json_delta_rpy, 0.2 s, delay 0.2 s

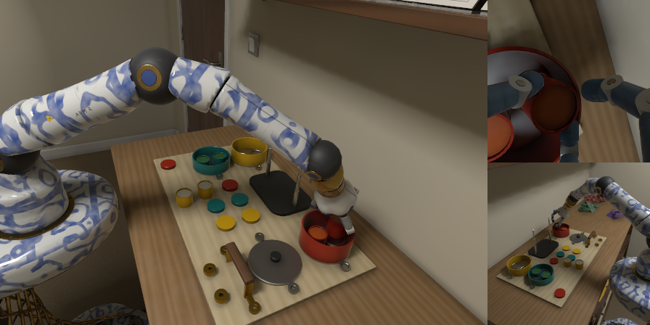R 723 -269 96, 55 10 -83, 57 -77 28, 41, tips 0 -32 146, 18 10 143, -27 17 146. Base. Camera 242 -639 589, 39 74 -54, 90 -44 5

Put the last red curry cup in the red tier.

{"arm": {"position": {"x": 0.0, "y": 0.2, "z": -3.8}, "grip": 0.18}}
